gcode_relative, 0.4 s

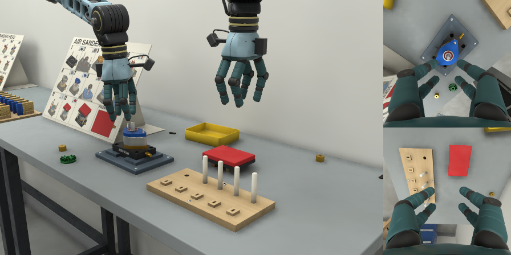R 424 -262 1069, 0 0 -100, 100 5 0, 44, tips 18 -30 131, 19 30 131, -19 31 131, -19 -31 131. L 321 21 1002, 5 -5 -100, -76 -65 -1, 33, tips 18 25 131, 19 -24 131, -19 -24 131, -19 24 131. Base. Camera -238 -785 1258, 67 68 -29, 71 -70 -1

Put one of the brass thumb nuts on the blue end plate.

T1 G91 G1 X0.1 Y-0.3 Z-0.1
T2 G91 G1 X-40.0 Y74.0 Z-0.4 A0.8 B0.8 C1.9 S32.1
